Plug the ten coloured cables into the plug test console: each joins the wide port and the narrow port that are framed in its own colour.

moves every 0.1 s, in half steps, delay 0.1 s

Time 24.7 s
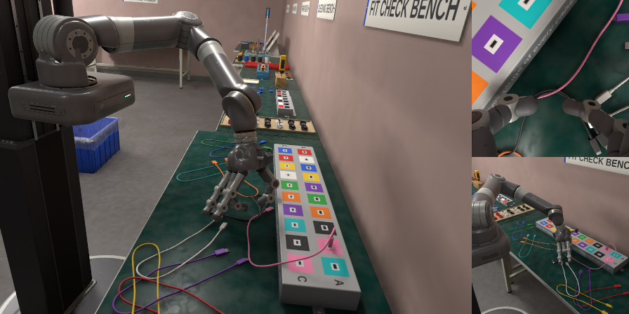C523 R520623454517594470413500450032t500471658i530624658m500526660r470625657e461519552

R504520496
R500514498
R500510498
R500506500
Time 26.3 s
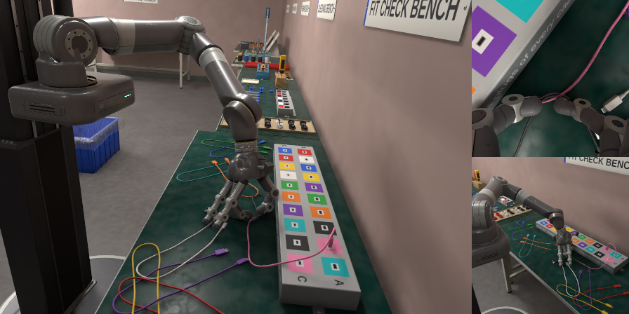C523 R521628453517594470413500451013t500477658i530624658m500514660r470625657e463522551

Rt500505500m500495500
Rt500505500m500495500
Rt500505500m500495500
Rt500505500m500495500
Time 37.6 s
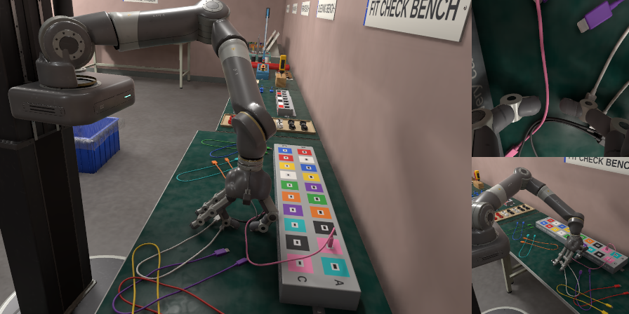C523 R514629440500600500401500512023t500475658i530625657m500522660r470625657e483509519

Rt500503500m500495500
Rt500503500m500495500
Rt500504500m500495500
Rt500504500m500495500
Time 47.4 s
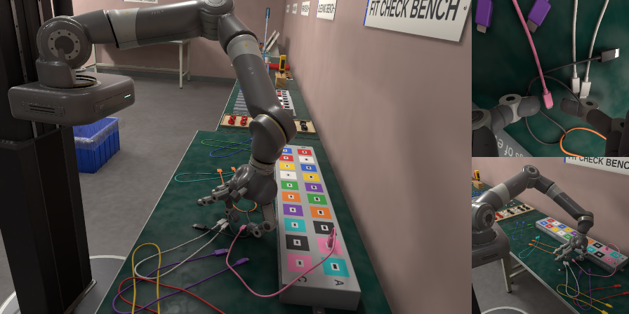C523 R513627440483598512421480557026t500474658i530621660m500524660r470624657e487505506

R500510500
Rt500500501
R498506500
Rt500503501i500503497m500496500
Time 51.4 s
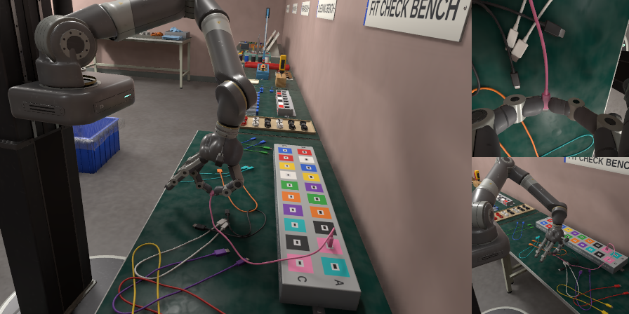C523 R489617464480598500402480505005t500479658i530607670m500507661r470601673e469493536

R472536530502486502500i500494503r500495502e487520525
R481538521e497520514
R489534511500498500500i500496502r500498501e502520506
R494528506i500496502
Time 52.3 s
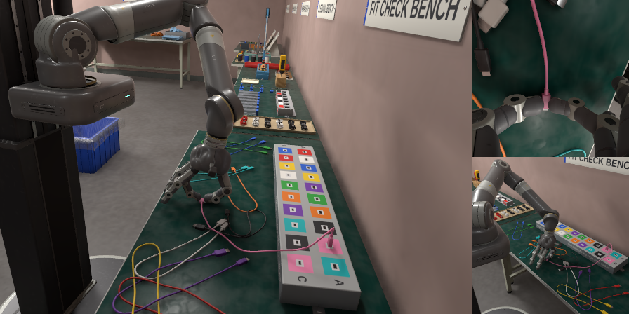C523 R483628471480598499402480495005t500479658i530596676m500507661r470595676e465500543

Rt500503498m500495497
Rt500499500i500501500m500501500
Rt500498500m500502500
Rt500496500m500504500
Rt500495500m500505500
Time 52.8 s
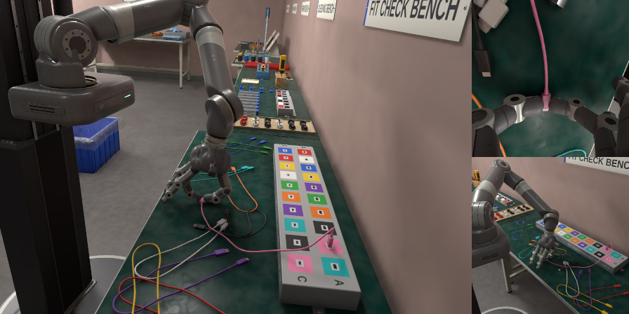C523 R483628471480598499402480495006t500478658i530597676m500508661r470595676e465500543

Rt500490500i500512493m500515499r500513493
Rt500494499i500519488r500520489
Rt500499500i500519487r500522486
Rt500503500i500517488r500517488
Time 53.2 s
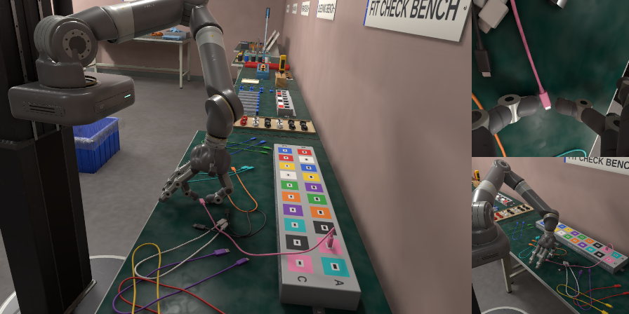C523 R483628471480598499402480495025t500471658i530606671m500519660r470605671e465500543

Ri500511491r500511491
Ri500507494r500507494
Rt500501500i500504497
Rr500502498
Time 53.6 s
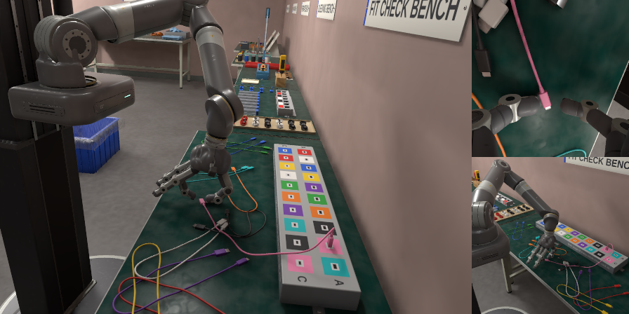C523 R483628471480598499402480495027t500474658i530622659m500524660r470622659e465500543

hold
R500488500
R502474500
R502466500
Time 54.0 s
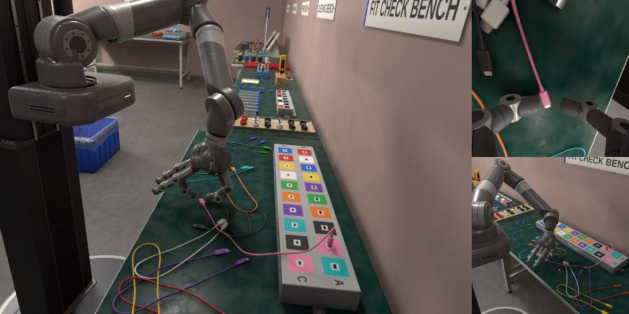C523 R483626471480598499402480495026t500474658i530625657m500524660r470624657e465499543

R504466502
R504468500
R502470500
R500480500
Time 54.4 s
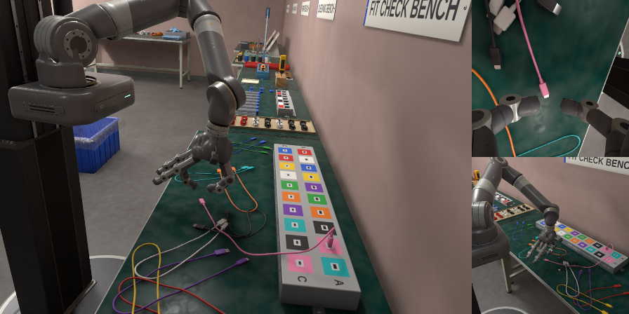C523 R484618471480598499402480495026t500474658i530625657m500524660r470624657e462492543

R500494500
hold
hold
R500474500500504500500t500502500m500498500
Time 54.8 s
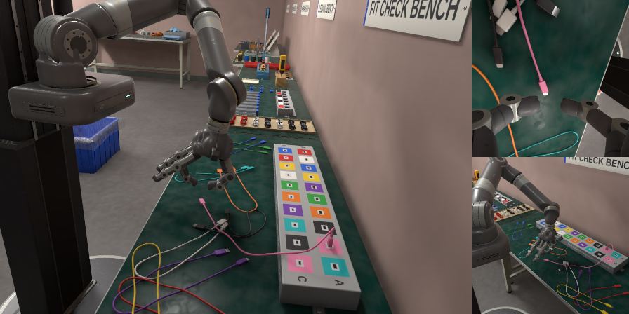C523 R484617471480598499402480495026t500474658i530625657m500524660r470624657e462491543

R502450498502510500500t500502499i500499501m500497499r500499501e488472497
R504452496504528500500t500502500i500500499m500498500r500501500e499466480
R504466494506550502500t500503499i500499501m500496498r500498502e516466459
R503478490508564504500t500501500i500501499m500500501r500501500e527470446
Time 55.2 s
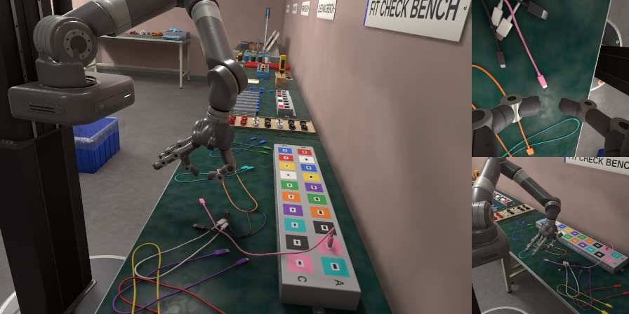C523 R484608471480598504403480511023t500475658i530624658m500521660r470625657e460486542

R501488490510568505500t500502499i500499501m500496499r500498502e533476440
R502494492511566509500t500500501i500499500m500501501r500501499e535482438
R502498492511566511500i500502498e535486438
R501500490511566513500m500502501e535490436
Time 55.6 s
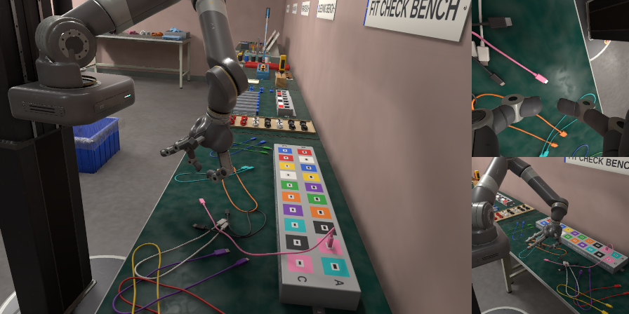C523 R485605469481596521422472556019t500477658i530621661m500520659r470624658e467480529

R501504490511564515500i500503497e533494434
R501506490511564519500i500504496e530498432
R502506492511564521500t500500499e530502430
R502506492511562525500e528504430
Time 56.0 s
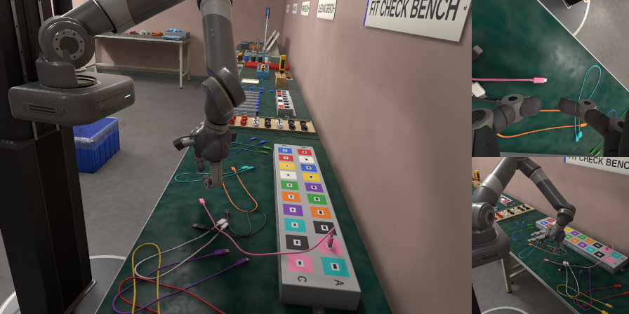C523 R485606468483591538463459583021t500476658i530621660m500521660r470625657e474479515

R501508490513560527500e528508428
R501512490514560529500
R501512490514560531500
R500512492514558533500
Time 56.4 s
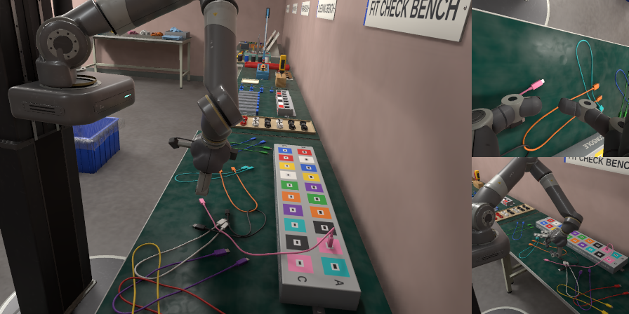C523 R486609466486582556521448583021t500477658i530621660m500521660r470625657e481481495

R500514492514556535500
R502516492514554539500e516526433
R502516492514552541500e514530433
R502518492516550543500e512530429
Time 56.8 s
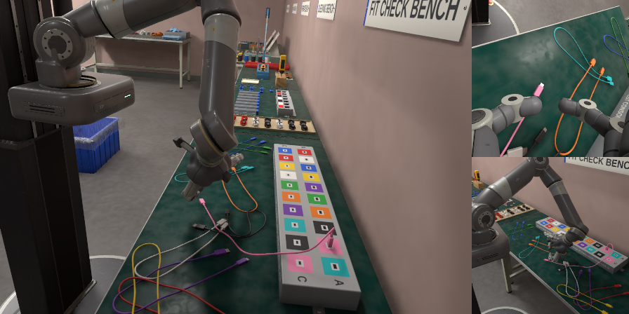C523 R486612464490572569567454558021t500476657i530621660m500521660r470625657e485486480

R500520492516548543500
R500522494514544543500
R500526494514538541500
R500530496512528529500
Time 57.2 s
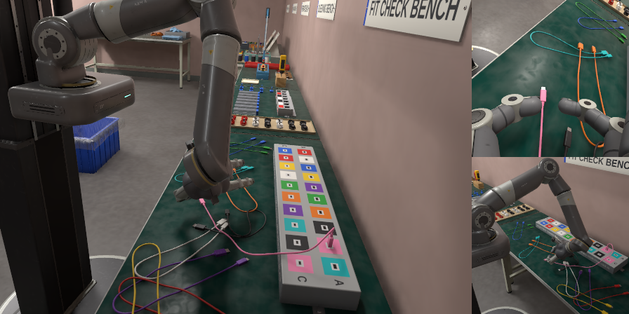C523 R486616463492561579592474529021t500476657i530621660m500521660r470625657e486492468

R500530496507516518500
R500518500502508508500
R500506500
R498502500500500500500
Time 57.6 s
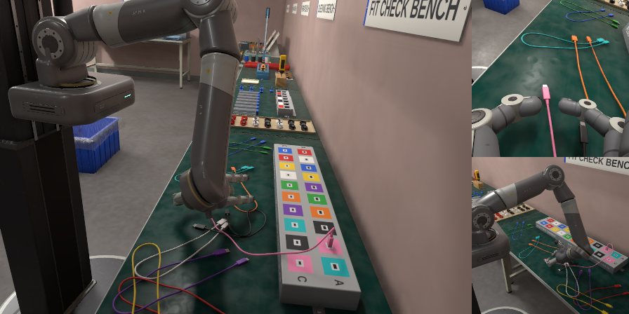C523 R486621463494557582597484518021t500476657i530621660m500521660r470625657e487499460

R500500500
hold
hold
hold
R499506510
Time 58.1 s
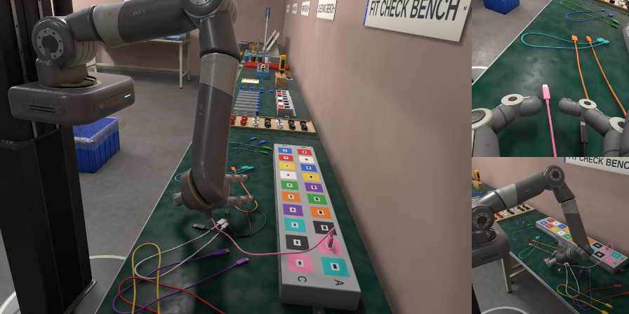C523 R486621463494557582597484518021t500476657i530621660m500521660r470625657e487499460

R497512522498500500500
R495518526
R497520522498502500500
R499520512498502498500
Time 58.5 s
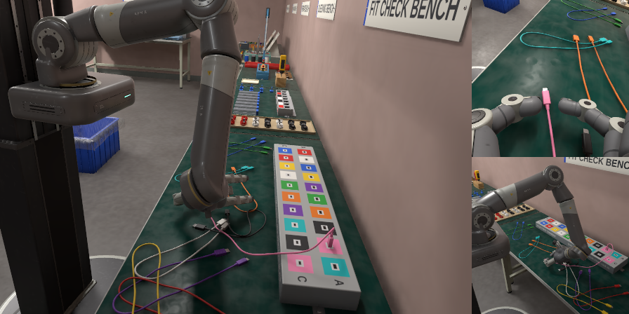C523 R486624467494557582597485518021t500476657i530621660m500521660r470625657e488500463

R500518506e507516512
R500514502e504512506
R500512500e502508502
hold
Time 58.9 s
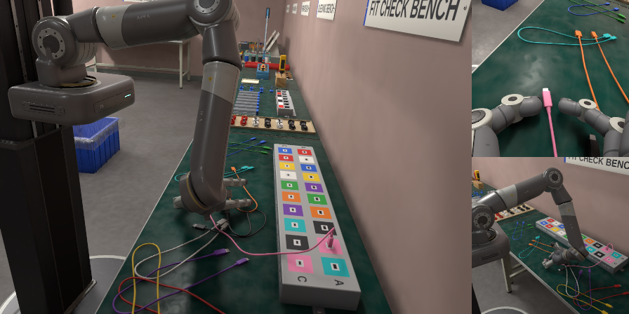C523 R486627469495558581597484517021t500476657i530621660m500521660r470625657e489503464

hold
Rt500504501i500503497m500495500
R500502500500500500500
Rt500504501m500495500
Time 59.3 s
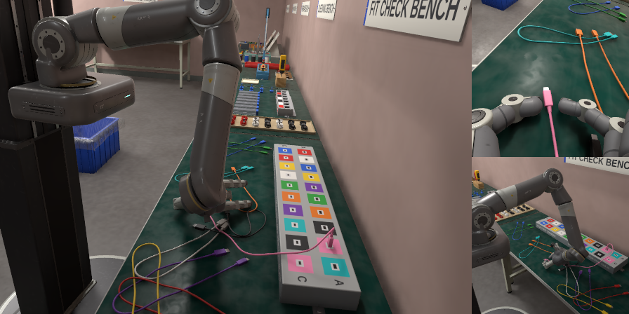C523 R485628469495558581597485517020t500477657i530621660m500520660r470625657e489503464

Rt500504500m500495500
Rt500504500m500495500
Rt500504500m500495500
Rt500504500m500495500
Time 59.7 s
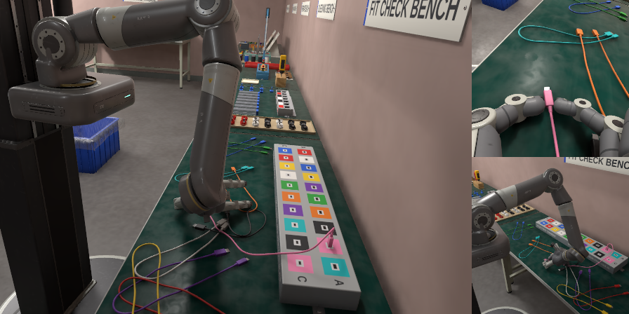C523 R485628469495558581597485517010t500481658i530620661m500514660r470625657e489503464

Rt500505500m500495500
Rt500500499m500499499
Rt500502498i500503497m500496497r500498502
Rt500503496i500499500m500493495r500493506
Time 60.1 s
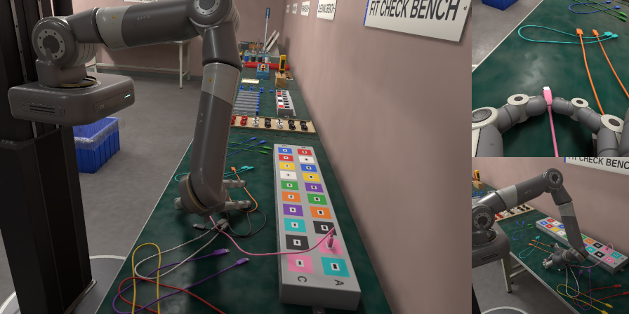C523 R485628468495558581597485517005t500483659i530620661m500512661r470625657e489503464

Rt500505497i500495504m500492495
Ri500494505r500492506
Ri500495504m500492496r500492506
Ri500496503r500492506
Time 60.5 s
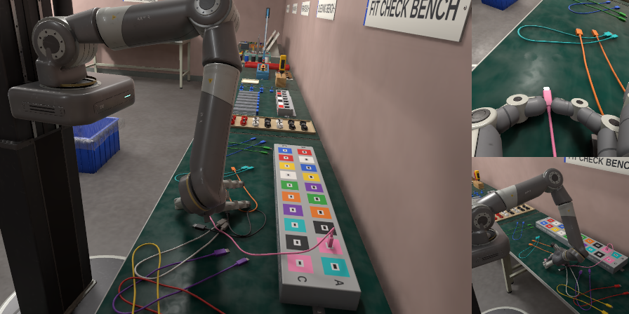C523 R486628469495558581597484517005t500482658i530613667m500511660r470619661e489503464

Rr500492506
hold
R500488500t500508495m500488493r500492506
R502462496t500511494m500483490
R511440485498498494500r500492505
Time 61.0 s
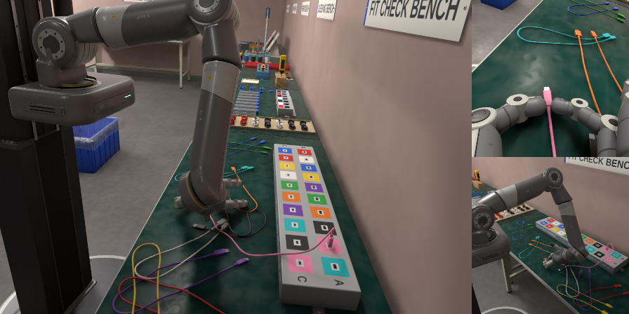C523 R486626468495558581597484517005t500482658i530610669m500511660r470612667e488502464

R522426467493496480500t500509495i500498501m500487493r500492505
R535428450486492469500t500506496m500492496r500492505
R543442438480490459500t500507496r500492505e479444513
R550456431477488453500t500508495i500497502m500490494r500493504e485460513
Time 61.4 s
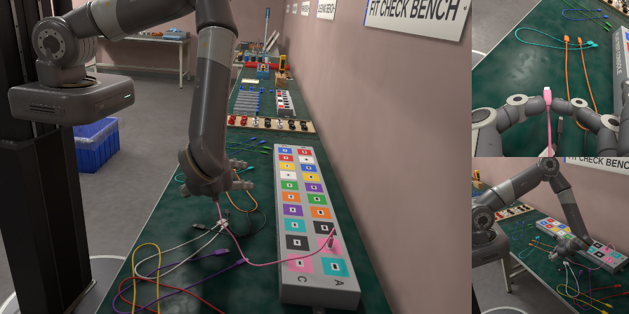C523 R492611460504565576592468523005t500482659i530607671m500511660r470604672e484488465

R552466427475486453500t500509495i500496502m500488493r500496502
R552472425472484455500t500510494m500486492
R554476425468484456500t500511493i500498501m500485491r500499500
R556480425468484458500t500512493i500497502m500483490r500498500
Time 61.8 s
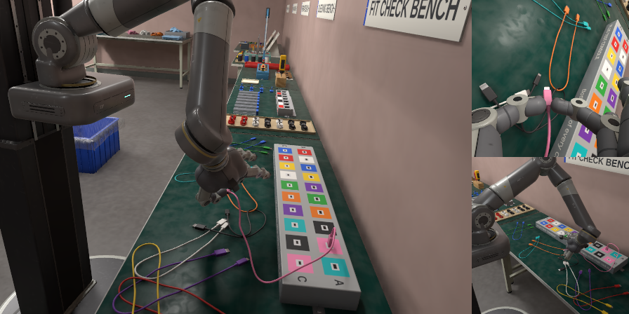C523 R506603441523576561569443545005t500482659i530603673m500511660r470598675e480480467

R556484425466484460500i500496502r500498501
R556488423462484462500i500497501r500497501e505504512
R556488425460482464500i500499500e509512514
R556492427458482466500i500498501e509516512
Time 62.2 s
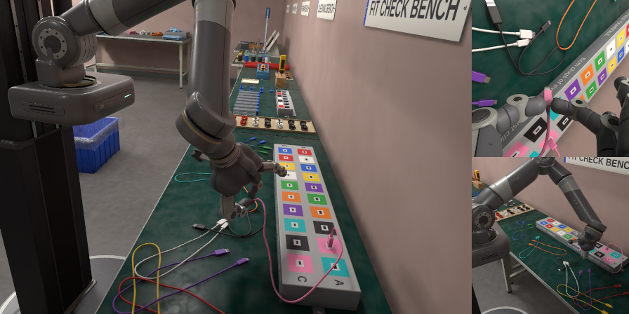C523 R517600425537581545547441566005t500482659i530600674m500510660r470596676e480479468

R554496425456480466500i500496501e511520511
R552500427454480468500e515526513
R552506429452482470500e517530517
R551514433453482474500i500498501m500484490e519538519
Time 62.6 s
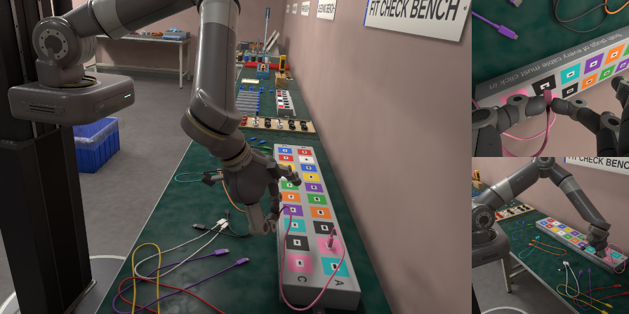C523 R531599406554581522519463591005t500482659i530596675m500510660r470594676e484486470

R543522442453484478500e521548521
R534534456463488484500e521552515
R521544473478494491500
R509538485t500513493m500482490
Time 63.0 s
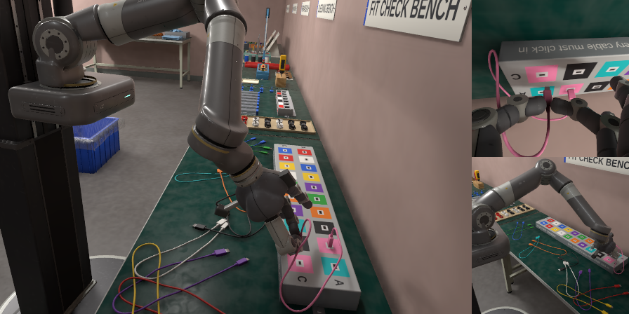C523 R539605396561579508506486599005t500482659i530594676m500510660r470594676e487494472

R502520496
Rt500511493m500484491
Rt500508495i500499500m500489494r500499501
Rt500507496m500491495r500499500
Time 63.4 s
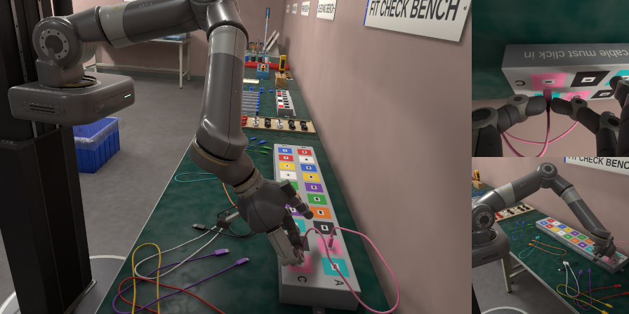C523 R539608395562578506506488599004t500482659i530594676m500510661r470594676e488498472

hold
Ri500501500
Rr500501500
hold
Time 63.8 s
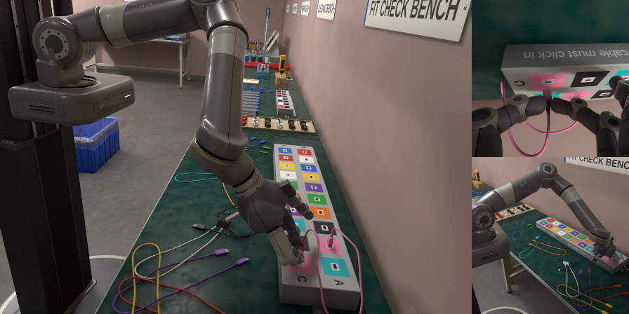C523 R539609395562578506506488599005t500482659i530594676m500510661r470593676e488498472

R500502500498498500500
R502506504496492500500
R504508504498490500500
R502508502
